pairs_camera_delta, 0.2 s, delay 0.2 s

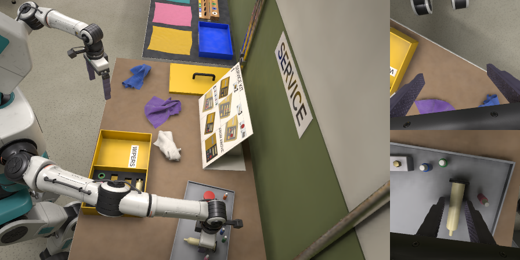R 28 409 1116, -13 63 77, -18 74 -64, 41. L -407 -185 1317, -13 63 77, -61 -66 44, 128. Base. Camera 1131, 13 -63 -77

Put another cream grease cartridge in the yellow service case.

R: position x=+0 y=+0 z=+0 grip=-10 | base forward=+0 left=+0 turn_left=+0.0
